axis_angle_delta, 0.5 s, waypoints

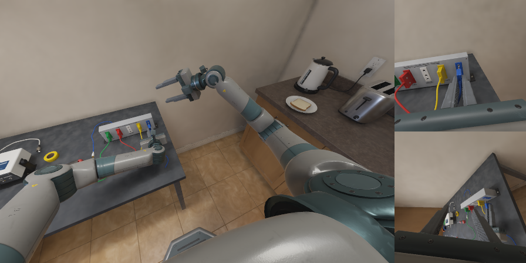R 714 -109 315, 54 73 -42, -22 -36 -90, 68. L 765 7 61, 96 3 -29, 3 -100 0, 11. Base. Head -23 48. Camera 129 -32 679, 62 -26 -74, -39 -92 0

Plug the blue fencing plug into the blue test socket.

right position: 0.0 0.0 0.0
left position: 2.4 0.0 -0.3; rotation: -0.23 -0.61 0.76 0.7; gripper: 0.0
base: 0.0 0.0 0.0
